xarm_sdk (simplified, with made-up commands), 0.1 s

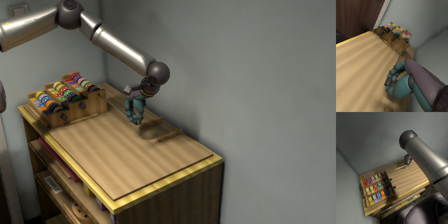R 548 -167 109, 0 1 -100, -6 100 1, 20, tips 15 25 125, 25 61 126, 6 59 126, -10 42 56, -21 39 54. Base. Camera -114 -1224 784, 54 70 -46, 79 -61 0
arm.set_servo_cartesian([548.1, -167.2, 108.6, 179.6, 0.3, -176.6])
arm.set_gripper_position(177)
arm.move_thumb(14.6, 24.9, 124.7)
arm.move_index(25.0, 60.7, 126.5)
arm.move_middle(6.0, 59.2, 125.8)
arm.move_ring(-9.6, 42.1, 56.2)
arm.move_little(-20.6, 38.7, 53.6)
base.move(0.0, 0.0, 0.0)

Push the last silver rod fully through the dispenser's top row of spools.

arm.set_servo_cartesian([547.7, -152.8, 108.9, 179.5, 0.2, -176.6])
arm.set_gripper_position(40)
arm.move_thumb(16.3, 42.0, 120.7)
arm.move_index(22.9, 51.5, 123.5)
arm.move_middle(5.7, 52.1, 122.7)
arm.move_ring(-9.8, 42.4, 55.6)
arm.move_little(-20.0, 38.6, 54.0)
base.move(0.0, -0.1, 0.0)
